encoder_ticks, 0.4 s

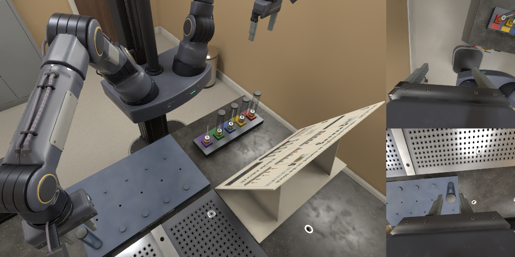R joints 15 38 -36 56 7 78 -36, 486 -554 135, 0 0 -100, -12 -99 0, 39. L joints -13 -10 -11 109 -22 82 5, 311 300 239, 0 0 -100, 0 -100 0, 110. Torso joints 495. Base. Camera 762 -464 664, -48 43 -77, 67 74 0
2223,2485,1636,2681,2128,2931,1634,39,1900,1931,1919,3287,1795,2987,2106,110,495,0,0,2048

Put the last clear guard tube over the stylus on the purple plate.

2228,2493,1640,2700,2130,2902,1632,39,1900,1931,1919,3287,1794,2987,2106,110,495,0,0,2048
